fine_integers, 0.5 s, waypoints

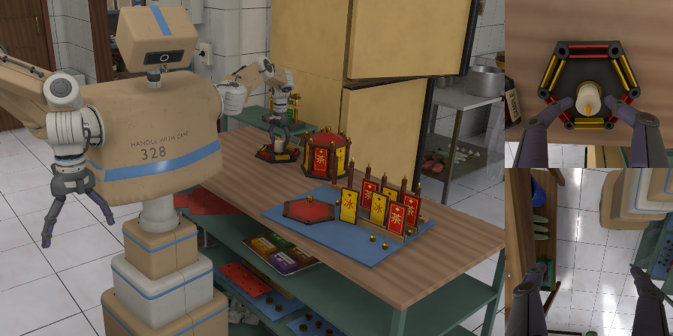R 288 -372 243, 0 0 -100, 0 100 0, 126, tips 0 -74 146, 0 74 147. L -190 743 59, 0 0 -100, -100 0 0, 47, tips 0 32 146, 0 -32 146. Base. Camera 1245 -744 790, -68 63 -38, 68 74 1
28842,-37185,24329,-3,-31403,7,12610,0,-7439,14612,0,7363,14674,-19004,74264,5920,-22256,22171,-54,4738,0,3213,14584,0,-3185,14637,0,0,0

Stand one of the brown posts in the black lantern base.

28840,-37181,24326,-2,-31406,-8,12610,0,-7436,14613,0,7360,14675,-18933,74268,9433,-22282,22146,-28,4751,0,3206,14588,0,-3269,14634,-2,5,-2
